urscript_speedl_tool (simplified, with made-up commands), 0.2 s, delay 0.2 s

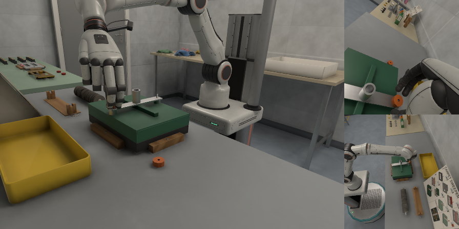R -170 205 652, -1 100 -1, 42 0 -91, 43, tips 21 34 177, 34 98 179, 9 98 178, -14 57 94, -30 55 85. Camera 1145, 1 35 93, 100 -4 0

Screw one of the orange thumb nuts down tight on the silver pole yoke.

speedl(in_tool([-0.002, 0.003, 0.002, -0.01, 0.01, -0.95]), a=5)
rq_move(175)
set_thumb([0.000, 0.000, 0.000])
set_index([0.000, 0.000, 0.000])
set_middle([0.000, 0.000, 0.000])
set_ring([0.000, 0.000, 0.000])
set_little([0.000, 0.000, 0.000])
